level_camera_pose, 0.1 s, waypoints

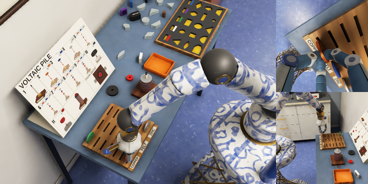R -37 1108 496, -1 100 1, -3 -1 100, 1, tips 0 -9 145, 10 6 146, -6 1 144. Base. Camera 1171, 0 82 57, 100 0 0
R491777374499600501497499600001t500500500i500500500m500500500 B500500500

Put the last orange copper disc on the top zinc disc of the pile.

R491764381481598503491495600000t500511494i481488486m516493489
